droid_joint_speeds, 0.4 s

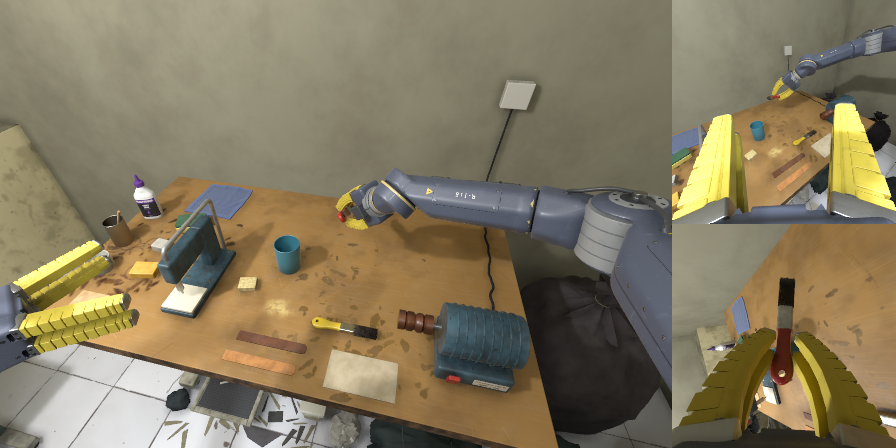R joints 80 22 -97 83 -139 44 112, 777 16 206, 57 44 -69, -45 -53 -72, 23. L joints -8 25 46 143 -107 87 -48, 378 326 394, 72 -69 -7, -69 -72 5, 110. Camera 104 5 744, 76 5 -65, 6 -100 0

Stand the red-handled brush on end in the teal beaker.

[-0.15, -0.09, 0.41, -0.18, 1.13, -0.02, -0.19, 1.00, 0.00, 0.00, 0.00, 0.00, 0.00, 0.00, 0.00, 0.00]
